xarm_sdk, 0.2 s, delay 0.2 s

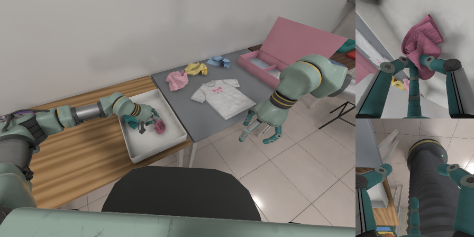R 377 -259 1000, -10 14 -98, -99 -6 10, 89, tips 0 -53 147, 46 26 146, -46 26 147. L 539 133 858, 34 -50 -80, -45 66 -60, 5, tips 0 18 146, 5 -4 146, -5 -4 146. Base. Head 3 52. Camera 101 3 1425, 62 3 -79, 5 -100 0
right.set_servo_cartesian([376.8, -258.7, 999.7, 174.3, 8.5, -87.6])
right.set_gripper_position(535)
right.move_thumb(0.0, -52.8, 146.8)
right.move_index(45.6, 26.4, 146.4)
right.move_middle(-45.7, 26.3, 146.8)
left.set_servo_cartesian([539.4, 133.1, 857.6, -142.8, -0.2, -146.0])
left.set_gripper_position(30)
left.move_thumb(0.0, 18.2, 146.0)
left.move_index(5.5, -3.8, 145.5)
left.move_middle(-5.1, -4.5, 146.0)
base.move(0.0, 0.0, 0.0)
head.move(2.8, 51.6)

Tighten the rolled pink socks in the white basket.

right.set_servo_cartesian([376.8, -258.8, 999.7, 174.4, 8.5, -87.6])
right.set_gripper_position(538)
right.move_thumb(0.0, -53.1, 146.8)
right.move_index(45.6, 26.9, 146.2)
right.move_middle(-45.8, 26.9, 146.7)
left.set_servo_cartesian([530.3, 144.1, 854.5, -132.5, -0.2, -140.9])
left.set_gripper_position(0)
left.move_thumb(0.0, 6.3, 140.7)
left.move_index(-7.6, 4.7, 136.5)
left.move_middle(8.8, 4.8, 136.6)
base.move(0.1, 0.0, 0.0)
